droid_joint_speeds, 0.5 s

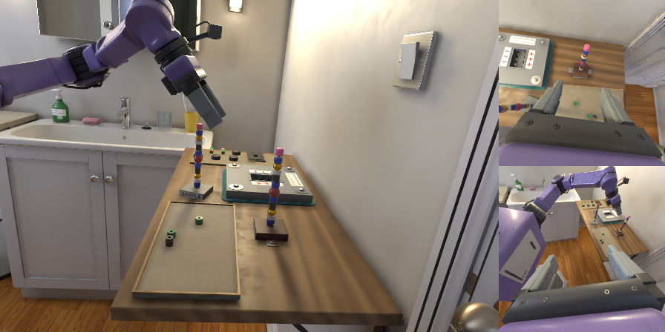R joints 124 61 99 108 131 83 -74, 366 -85 1277, -6 86 -50, 95 21 25, 94. L joints 139 74 63 105 50 97 18, 560 423 1110, 58 20 -79, 32 -95 0, 70. Torso joints 685. Camera 820 -150 1216, -29 91 -31, 94 33 9

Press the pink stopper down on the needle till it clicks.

done
